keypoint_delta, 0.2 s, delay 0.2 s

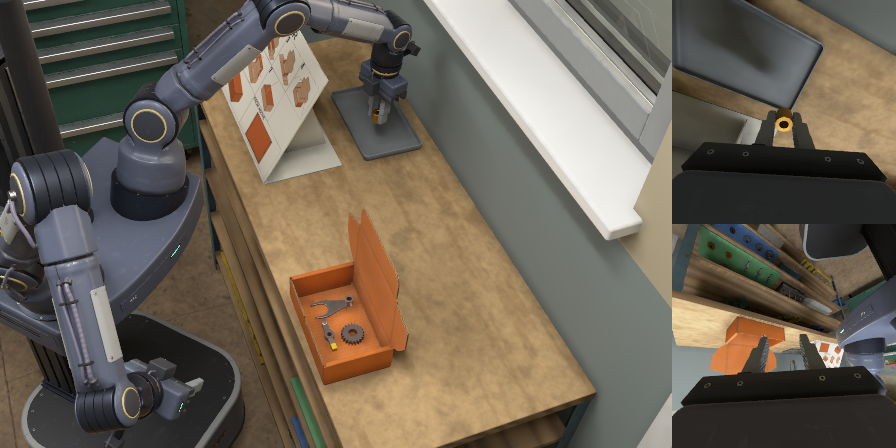R -217 1213 728, 31 71 63, -89 -2 46, 44. L 133 1275 1467, -6 100 -4, 61 0 -79, 23. Base. Camera 2210, 2 75 66, 100 -3 0

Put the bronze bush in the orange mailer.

R500500500500500500500500500 L524475405491499517513500475 B500500500
